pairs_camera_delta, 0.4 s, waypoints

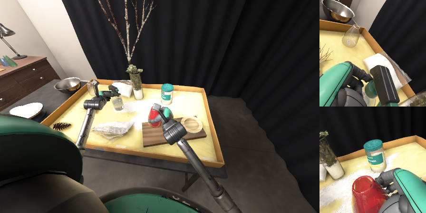R -24 50 559, -64 17 75, 55 -58 60, 68, tips 15 5 124, 21 87 126, 4 91 126, -12 88 122, -28 85 109. L -300 -88 714, 52 -21 82, 85 25 -47, 44, tips 16 -10 124, 15 -93 127, 6 -45 62, -10 -43 56, -22 -41 51. Base. Head 20 44. Camera 592, 0 -72 -70

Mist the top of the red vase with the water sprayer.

R: position x=+0 y=+0 z=+0 grip=-15 thumb thumb_x=+0 thumb_y=+23 thumb_z=-2 index index_x=-1 index_y=-13 index_z=-1 middle middle_x=+0 middle_y=-8 middle_z=-1 ring ring_x=+0 ring_y=-4 ring_z=+0 little little_x=+0 little_y=+0 little_z=+0 | L: position x=+1 y=+2 z=+3 rotation rx=+0.5 ry=+1.1 rz=+0.0 grip=+1 thumb thumb_x=+0 thumb_y=+0 thumb_z=+0 index index_x=+0 index_y=-3 index_z=-2 middle middle_x=+0 middle_y=+0 middle_z=+0 ring ring_x=+0 ring_y=+0 ring_z=+0 little little_x=+0 little_y=+0 little_z=+0 | base forward=+0 left=+0 turn_left=+0.0
